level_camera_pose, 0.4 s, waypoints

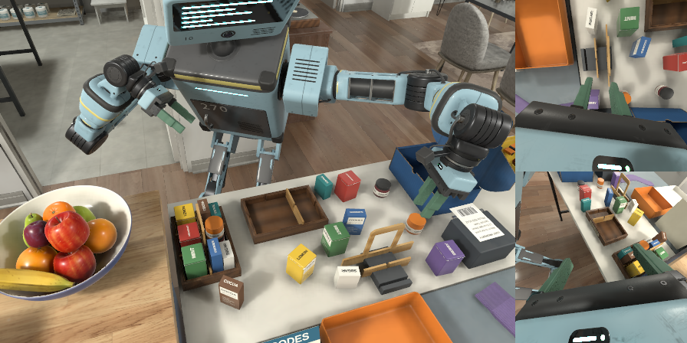R -190 553 792, 76 58 -29, -6 -38 -92, 110. L 375 575 514, -23 97 -10, 1 10 99, 32. Base. Camera 786, 1 68 73, 100 -1 0
R452638448576558471494462408110 L594644379477597490501510599032 B500500500

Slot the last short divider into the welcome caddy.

L600675375467594489472501596032
